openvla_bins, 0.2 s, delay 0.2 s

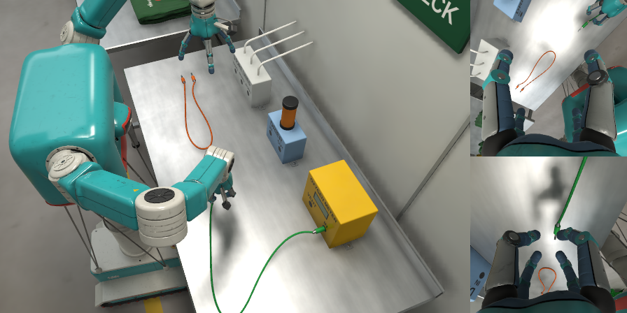R -52 106 1177, -4 44 90, -87 -45 18, 39, tips 0 -26 123, 26 0 123, 0 26 123, -26 0 123. L -79 -291 1065, 1 59 80, 20 79 -58, 126, tips 0 73 123, 73 0 123, 0 -73 123, -73 0 123. Base. Camera 1107, -1 -59 -80

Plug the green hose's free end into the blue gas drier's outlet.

125 129 130 127 129 128 78 128 128 128 128 128 128 128 128 128 128 128 128 128 128 128 128 128 128 255 128 128 128 128 128 128 128 128 128 128 128 128 128 128 128
